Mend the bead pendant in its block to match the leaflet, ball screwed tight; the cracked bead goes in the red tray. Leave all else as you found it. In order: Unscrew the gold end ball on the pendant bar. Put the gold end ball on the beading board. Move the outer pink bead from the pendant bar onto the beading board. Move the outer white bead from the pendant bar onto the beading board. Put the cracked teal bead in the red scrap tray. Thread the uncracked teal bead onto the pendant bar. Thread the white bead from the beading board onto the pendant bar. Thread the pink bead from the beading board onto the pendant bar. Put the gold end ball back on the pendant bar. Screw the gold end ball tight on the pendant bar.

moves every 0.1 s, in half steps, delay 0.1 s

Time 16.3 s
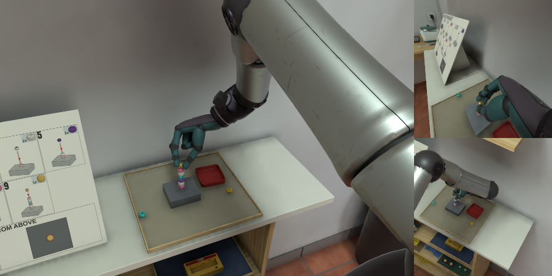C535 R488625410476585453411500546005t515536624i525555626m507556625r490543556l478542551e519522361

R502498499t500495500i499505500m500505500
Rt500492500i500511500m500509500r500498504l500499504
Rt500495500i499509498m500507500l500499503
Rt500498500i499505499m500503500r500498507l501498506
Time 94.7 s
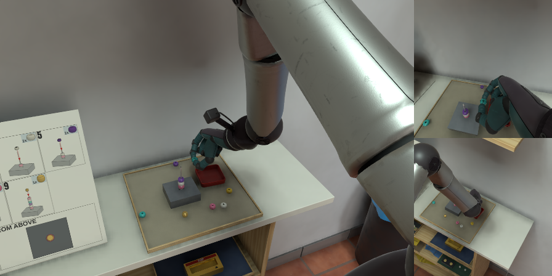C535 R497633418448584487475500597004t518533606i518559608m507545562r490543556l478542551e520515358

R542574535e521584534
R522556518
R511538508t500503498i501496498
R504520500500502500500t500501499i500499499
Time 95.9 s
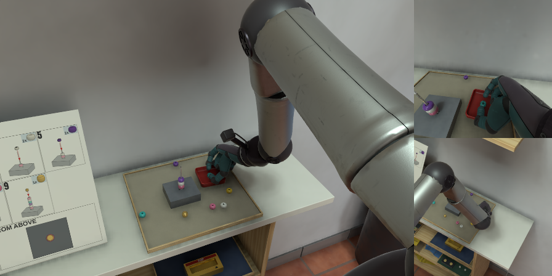C535 R505649426447584489480500598012t518528607i517565608m507544566r490542557l478540552e525531366

R495432494m500499505l500500503
R483402484m500500504r500500502
R470392470501500497500l500500502
R453408454504496489500r500500502
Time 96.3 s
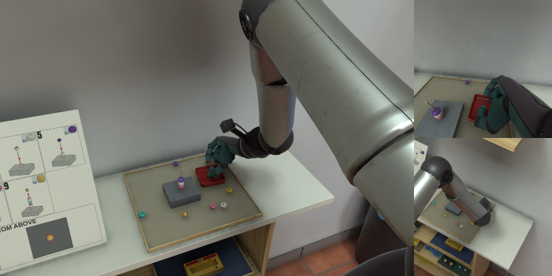C535 R504640425447584489480500598014t517526606i517567608m507543573r490541561l478539556e524523363

R438432444506494481500r500500502l500500502e438420435
R425464435508490471500r500500502e419442427
R415486428509488464500r500500502l500500502e404460418
R407506421510486462500e394480412
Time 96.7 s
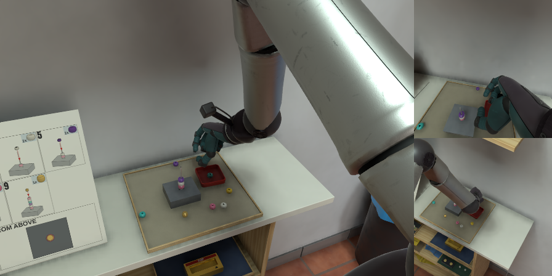C535 R495627417455589491478499597014t517526606i517567608m507544574r490541564l478539558e515508352

R404520416511488463500r500499501l501500501
R404528414511488463500r500499501
R407534417511488463500
R417546427510490466500
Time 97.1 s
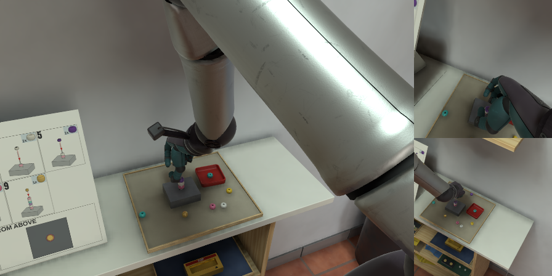C535 R479630403477597494470499595014t517526606i517567608m507544574r490540566l479539560e496506336

R432562440510490470500
R455576460508492476500
R475576477507494483500
R490554489
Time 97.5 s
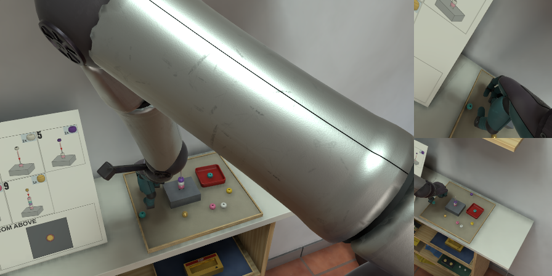C535 R467640392496600499464500593014t517526606i517567608m507544574r490540566l479539560e479515320

hold
hold
R503500501500500500500
R503498501
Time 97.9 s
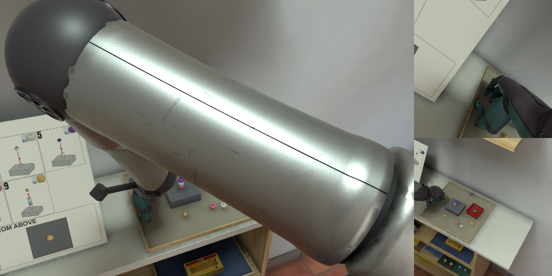C535 R466647391500600500463500593014t517526606i517567608m507544574r490540566l479539560e475523317

hold
R502500499
R503512501e492520497
R503526501
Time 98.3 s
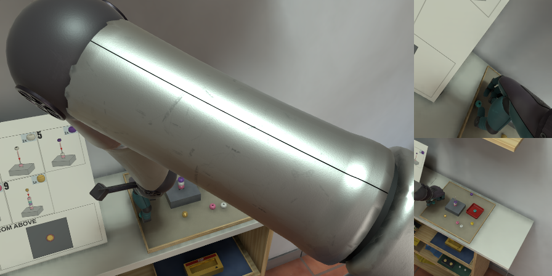C535 R466647391500600500463500593014t517526606i517567608m507544574r490540566l479539560e475523317

R503530501
R503526501t500505500i500495500
R502516499
R502508499i501495500
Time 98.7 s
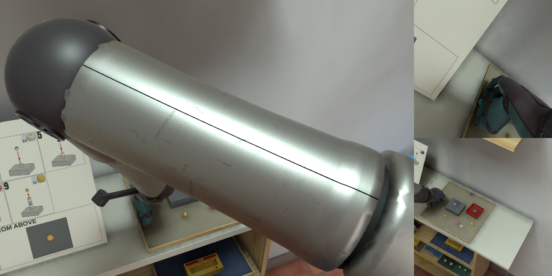C535 R466652391500600500463500593013t517527606i517567608m507544574r490540566l479539560e473528317

Ri501495500
Rt501501500i501495500
Rt500502500i500495500
Rt501499500i500499500
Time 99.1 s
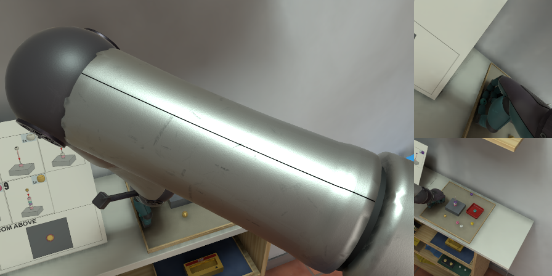C535 R466653391500600500463500593006t517531607i518560608m507544574r490540566l479539560e473529317

Rt500501498i500498498m500500499r500500499l500500499
R504496500t501504498i501497498m500500497r500500497l500500497
R509476504t500504498
R520452513500498500500t500504499i500496499m500500497r500500497
